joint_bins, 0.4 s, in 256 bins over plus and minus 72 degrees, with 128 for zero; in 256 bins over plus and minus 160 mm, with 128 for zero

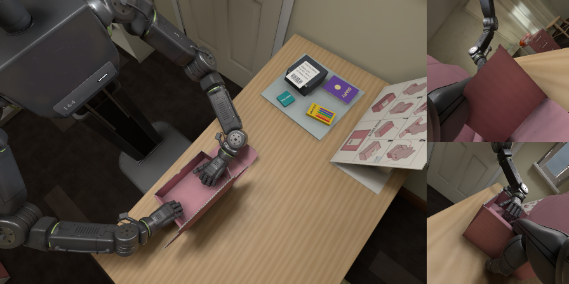R joints 32 40 -60 85 94 -48 -68, 444 -106 800, 2 17 -98, 10 98 17, 34, tips 12 15 104, 17 62 105, 3 63 105, -10 63 102, -24 66 92. L joints 27 26 -45 65 108 -60 -102, 463 70 784, 8 -44 -89, 7 90 -44, 0, tips 56 -75 72, 19 -50 97, 4 -48 98, -10 -48 99, -25 -44 85. Torso joints 793. Base. Camera 656 -3 1669, -30 21 -93, 73 67 -8

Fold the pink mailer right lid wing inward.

129 130 128 131 127 127 131 113 128 128 128 128 128 128 128 128 128 128 128 128 128 126 129 128 128 128 128 128 128 128 0 128 128 128 128 128 128 128 128 128 128 128 128 128 128 128 128 128 128 128
